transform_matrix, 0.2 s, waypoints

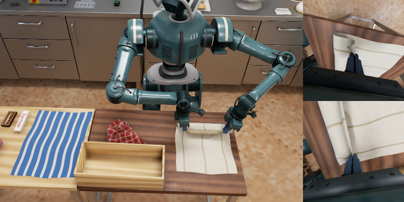R 372 19 68, 0 13 -99, 99 -10 -1, 2. L 396 217 67, -4 -26 -96, 99 -12 -1, 2. Base. Camera 1245 -200 1171, -69 4 -72, 5 100 1
right matrix: 0.103 0.995 0.001 0.372 0.986 -0.102 0.131 0.019 0.130 -0.012 -0.991 0.068; gripper: 0.002
left matrix: 0.108 0.993 -0.044 0.396 0.958 -0.116 -0.261 0.217 -0.264 -0.014 -0.964 0.067; gripper: 0.002
base: 0.000 0.000 0.000

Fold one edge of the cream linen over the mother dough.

right matrix: 0.102 0.995 0.012 0.375 0.986 -0.102 0.131 0.019 0.132 -0.002 -0.991 0.044; gripper: 0.000
left matrix: 0.109 0.993 -0.040 0.400 0.959 -0.115 -0.261 0.217 -0.263 -0.010 -0.965 0.043; gripper: 0.004
